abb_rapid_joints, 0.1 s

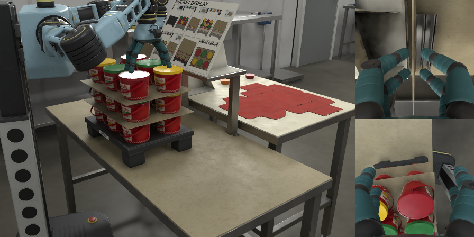R joints 88 82 -62 126 -73 111 37, 345 -316 390, 0 0 -100, -98 -18 0, 112, tips 18 -66 131, 19 66 132, -19 66 131, -19 -66 131. L joints 93 41 -81 43 84 -99 19, 596 415 320, -1 -1 -100, -96 -29 1, 15, tips 19 16 131, 19 -15 131, -19 -15 131, -19 16 131. Torso joints 713. Base. Camera 69 -1475 675, 29 88 -37, 95 -31 -1
T_ROB_R: MoveAbsJ [88.3,82.0,-61.6,126.3,-73.4,111.4,37.3], vmax, fine, tool0;
T_ROB_R: g_MoveTo 111.7;
T_ROB_R: Set_thumb [18.4,-65.7,131.3];
T_ROB_R: Set_index [18.6,65.6,131.6];
T_ROB_R: Set_middle [-18.6,66.1,130.9];
T_ROB_R: Set_ring [-18.6,-65.8,131.3];
T_ROB_L: MoveAbsJ [93.0,41.4,-81.0,43.1,83.9,-99.2,18.5], vmax, fine, tool0;
T_ROB_L: g_MoveTo 14.6;
T_ROB_L: Set_thumb [18.8,15.7,131.4];
T_ROB_L: Set_index [18.6,-15.1,131.1];
T_ROB_L: Set_middle [-18.6,-14.9,131.2];
T_ROB_L: Set_ring [-18.6,15.6,131.0];
Set_torso [712.5];
Set_base [0.0,0.0,0.0];

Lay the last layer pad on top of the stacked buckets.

T_ROB_R: MoveAbsJ [88.3,82.1,-61.6,126.4,-73.3,111.4,37.3], vmax, fine, tool0;
T_ROB_R: Set_thumb [19.0,-65.0,131.9];
T_ROB_R: Set_index [18.6,66.0,131.4];
T_ROB_R: Set_middle [-18.6,65.3,131.4];
T_ROB_R: Set_ring [-18.6,-65.5,131.4];
T_ROB_L: MoveAbsJ [89.1,42.2,-80.7,44.3,83.6,-95.5,18.8], vmax, fine, tool0;
T_ROB_L: g_MoveTo 15.5;
T_ROB_L: Set_thumb [18.8,15.9,131.5];
T_ROB_L: Set_index [18.6,-16.0,131.1];
T_ROB_L: Set_middle [-18.6,-15.3,131.3];
T_ROB_L: Set_ring [-18.6,16.0,131.1];
Set_base [-0.1,-0.1,0.0];
